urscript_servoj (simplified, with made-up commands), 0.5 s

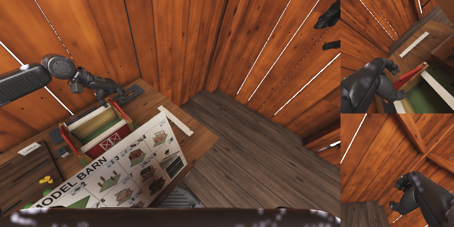R joints 79 93 -38 122 -94 61 -155, 409 -370 1291, 49 9 -86, 85 15 50, 40, tips 15 20 124, 21 74 125, 4 74 125, -12 75 122, -27 77 109. L joints 85 64 -87 102 100 -57 -20, 459 252 993, -7 3 -100, -58 81 6, 52, tips 15 -13 124, 24 -81 125, 6 -80 125, -10 -40 66, -22 -39 60. Torso joints 340. Base. Head 0 52. Camera 72 0 1423, 60 0 -80, 0 -100 0
right: servoj([1.3751, 1.6175, -0.6651, 2.1212, -1.6325, 1.0651, -2.7018])
right: rq_move(150)
right: set_thumb([0.015, 0.020, 0.124])
right: set_index([0.021, 0.074, 0.125])
right: set_middle([0.004, 0.074, 0.125])
right: set_ring([-0.012, 0.075, 0.122])
right: set_little([-0.027, 0.077, 0.109])
left: servoj([1.4811, 1.1243, -1.5226, 1.7843, 1.7435, -0.9929, -0.3516])
left: rq_move(116)
left: set_thumb([0.015, -0.013, 0.124])
left: set_index([0.024, -0.081, 0.125])
left: set_middle([0.006, -0.080, 0.125])
left: set_ring([-0.010, -0.040, 0.066])
left: set_little([-0.022, -0.039, 0.060])
set_torso([0.340])
set_base([0.000, 0.000, 0.0000])
set_head([0.0031, 0.9112])

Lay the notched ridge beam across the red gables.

right: servoj([1.3745, 1.6178, -0.6655, 2.1212, -1.6327, 1.0642, -2.7019])
right: rq_move(149)
right: set_index([0.021, 0.073, 0.125])
right: set_middle([0.004, 0.075, 0.125])
left: servoj([1.5336, 0.9844, -1.5231, 1.7727, 1.7159, -0.9896, -0.1543])
left: rq_move(115)
left: set_index([0.024, -0.080, 0.125])
left: set_middle([0.006, -0.080, 0.126])
left: set_ring([-0.010, -0.040, 0.065])
left: set_little([-0.021, -0.039, 0.059])
set_base([0.000, 0.000, -0.0003])
